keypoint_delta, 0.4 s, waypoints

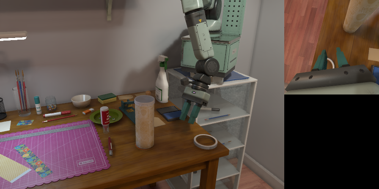R 176 458 858, -36 87 -34, -68 0 73, 32. Camera 573, 0 38 93, 100 1 0

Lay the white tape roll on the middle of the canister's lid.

R604555463505511525521510512
